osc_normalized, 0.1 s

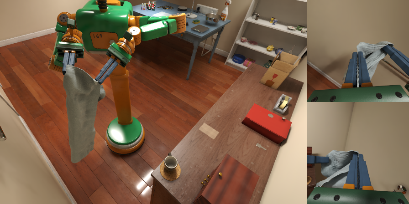R 496 -39 1259, 98 20 -7, 21 -96 18, 2. L 488 51 1221, 82 -48 -30, -27 -80 54, 3. Camera 908 200 1554, -69 6 -72, 4 100 5

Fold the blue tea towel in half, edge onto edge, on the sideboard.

[-0.005, -0.006, 0.015, -0.013, -0.005, 0.019, 1.00, -0.008, -0.022, -0.023, -0.092, 0.035, 0.026, 0.92]
